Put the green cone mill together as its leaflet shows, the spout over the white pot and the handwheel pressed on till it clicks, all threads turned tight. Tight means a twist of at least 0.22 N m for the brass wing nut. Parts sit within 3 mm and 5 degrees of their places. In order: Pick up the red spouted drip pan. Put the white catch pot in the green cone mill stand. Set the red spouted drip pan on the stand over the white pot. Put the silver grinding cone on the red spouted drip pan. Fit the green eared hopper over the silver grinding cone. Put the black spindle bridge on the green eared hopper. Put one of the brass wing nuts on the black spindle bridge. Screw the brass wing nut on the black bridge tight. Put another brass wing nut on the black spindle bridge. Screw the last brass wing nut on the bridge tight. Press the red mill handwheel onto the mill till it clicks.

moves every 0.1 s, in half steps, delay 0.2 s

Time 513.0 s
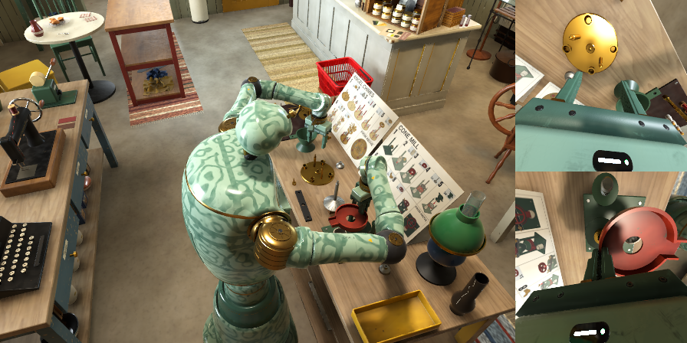C543 R586754459500600499414499449004e583707384 L558757565500600499426500568066e490690571

R501502497
L504500502
hold
hold
hold
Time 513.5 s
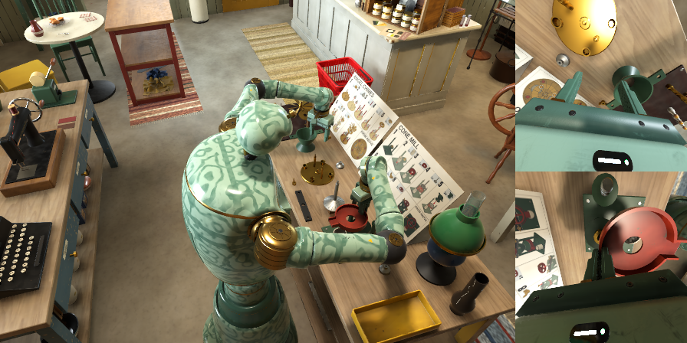C543 R585754458499600499414499449004e583707384 L561758573500600500426500567066e492691570

hold
R502500499
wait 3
R535514510501500502500
R567528523503500501500
R567546523503498501500
R549554516
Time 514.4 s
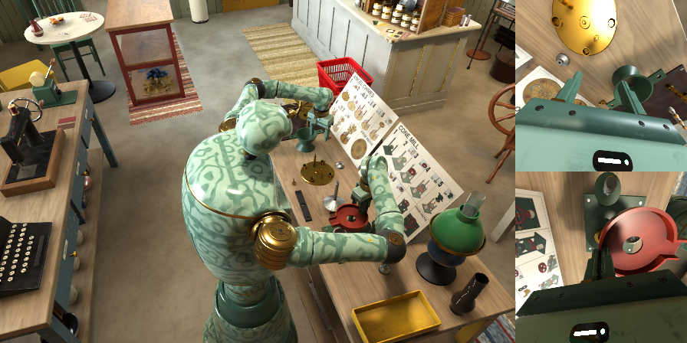C543 R588755459499600499414499449004e583707385 L561758573501600500426500567066e492691570

R526538507
hold
hold
hold
R502502499
